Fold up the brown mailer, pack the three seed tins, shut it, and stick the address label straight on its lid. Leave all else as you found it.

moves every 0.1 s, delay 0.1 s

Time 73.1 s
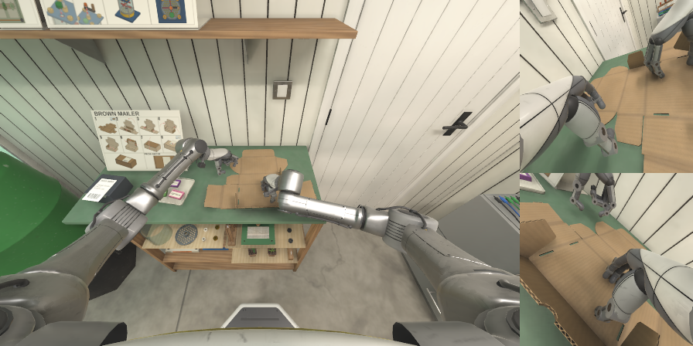C548 R511674367492600497466500594057t513516634i525590635m507588633r489591631e600618298 L462667398522597499421517441026t515479622i517420623m506453581r489456571e407617302 E500548

L494527499
L509518498
L520505498
L524495499
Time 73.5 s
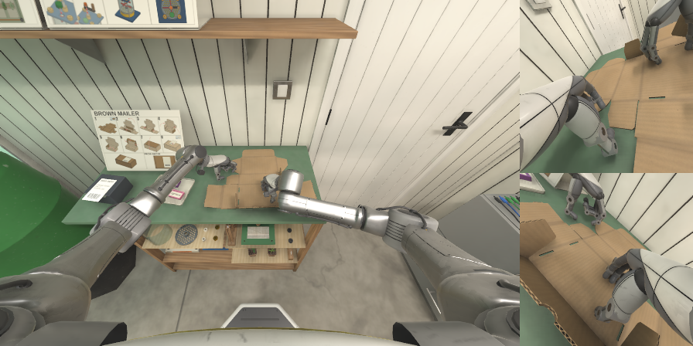C548 R511674367492600497466500594057t513516634i525590635m507588633r489591631e600618297 L465675397523597499421518441026t515479622i517420623m506453581r489456571e410619301 E500548

L523488500
L522483500
L521482500
L522486500
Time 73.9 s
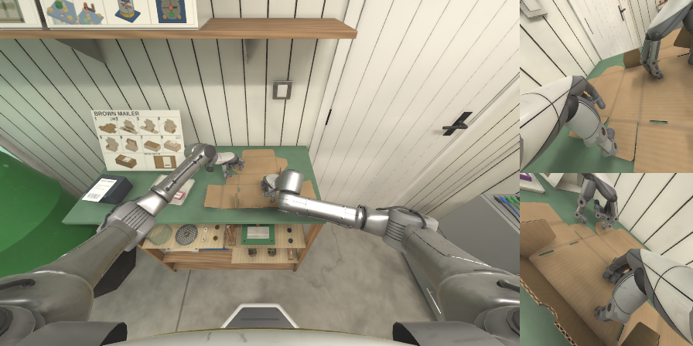C548 R511674367492600497466500594057t513516634i525590635m507588633r489591631e600618297 L474668397522598499421517441026t515479622i517420623m506453581r489456571e413619303 E500548

L525491500
L526498501
L527503501
L524508500
